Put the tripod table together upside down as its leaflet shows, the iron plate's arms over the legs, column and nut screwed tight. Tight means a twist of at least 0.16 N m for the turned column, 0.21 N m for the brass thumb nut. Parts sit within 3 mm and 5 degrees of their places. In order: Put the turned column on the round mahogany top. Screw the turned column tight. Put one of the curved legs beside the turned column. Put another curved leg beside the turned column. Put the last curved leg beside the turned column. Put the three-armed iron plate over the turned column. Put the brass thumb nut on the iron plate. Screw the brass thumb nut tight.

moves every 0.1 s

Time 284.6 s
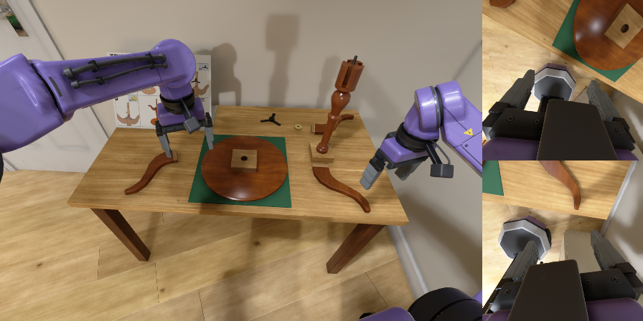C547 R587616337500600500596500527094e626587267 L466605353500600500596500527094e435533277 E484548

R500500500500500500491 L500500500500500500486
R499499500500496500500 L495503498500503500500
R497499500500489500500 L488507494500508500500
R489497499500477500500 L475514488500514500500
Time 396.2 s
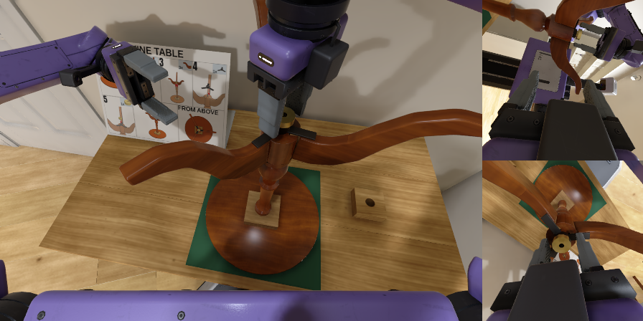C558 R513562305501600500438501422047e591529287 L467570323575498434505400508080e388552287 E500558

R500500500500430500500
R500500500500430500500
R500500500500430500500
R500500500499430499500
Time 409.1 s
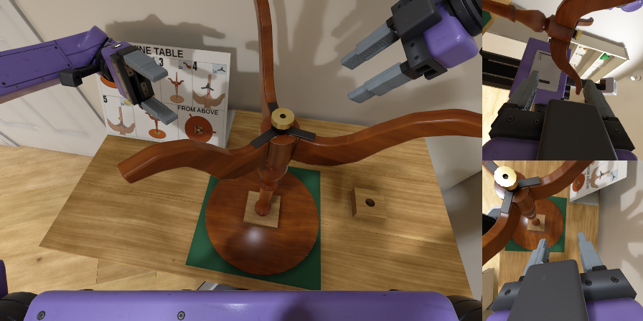C558 R544562325449583522498473596052e626560266 L467569323575498434505400508080e388552287 E500558

R564530526523508488500
R564529523524507482500
R556524518520506483500
R544517512511503489500
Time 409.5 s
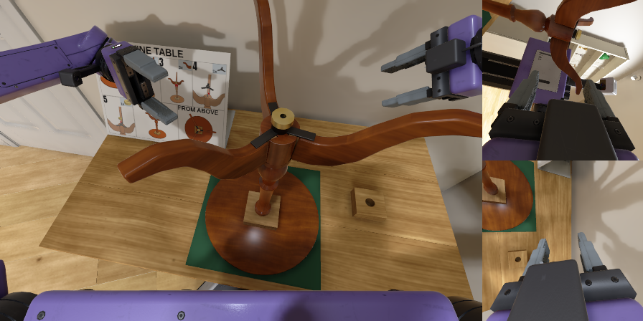C558 R565571333464581547499449586052e632567248 L467569323575498434505400508080e388552287 E500558

R530511508504502495500
R519506505501501498500
R510503503
hold
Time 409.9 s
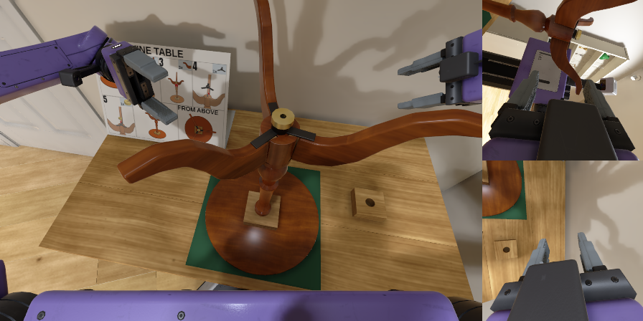C558 R576575336471579553498444583052e632568243 L467569323575498434505400508080e388552287 E500558

hold
hold
hold
hold
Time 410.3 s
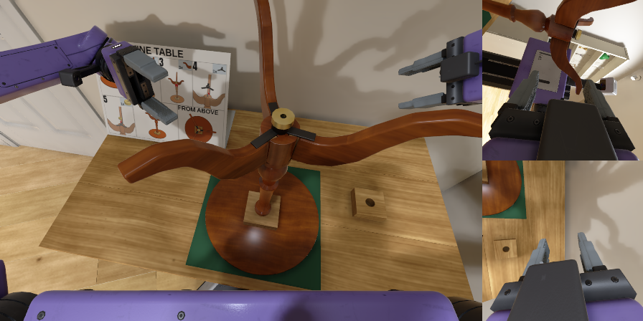C558 R576575336471579553498444583052e632568243 L467569323575498434505400508080e388552287 E500558

hold
hold
hold
hold
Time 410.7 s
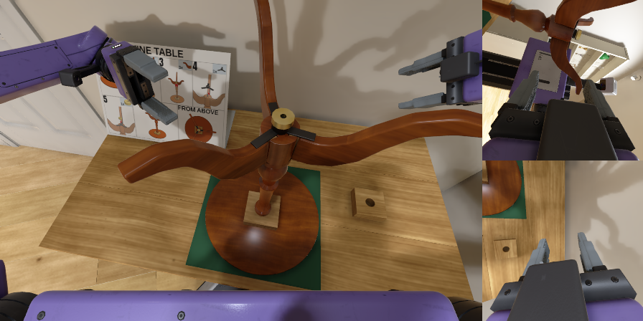C558 R576575336471579553498444583052e632568243 L467569323575498434505400508080e388552287 E500558

done
